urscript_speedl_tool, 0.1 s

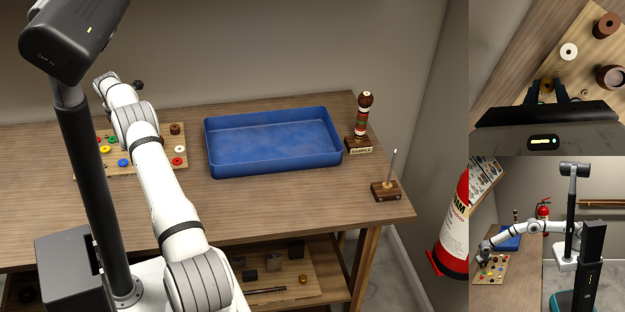R -355 1105 1341, 9 95 30, 77 12 -63, 30. Base. Camera 1138, -1 68 74, 100 2 0

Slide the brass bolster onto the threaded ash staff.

speedl(in_tool([0.040, -0.006, -0.149, -0.04, 0.00, 0.08]), a=5)
rq_move(255)
set_base([0.000, 0.000, 0.00])
